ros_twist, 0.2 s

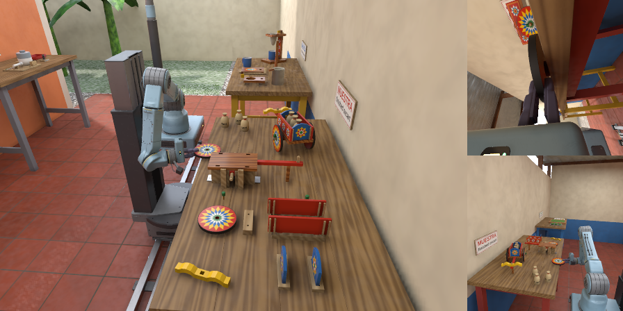R 257 -403 8, 94 34 0, 0 1 -100, 9. Base. Camera 515 -1509 637, -7 86 -50, 100 8 -1

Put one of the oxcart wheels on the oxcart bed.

twist: {linear: {x: 0.011, y: -0.004, z: 0.091}, angular: {x: -0.09, y: 0.04, z: 0.00}}
gripper: {position: 0.000}
cmd_vel: {linear: {x: 0.000, y: 0.000}, angular: {z: 0.00}}
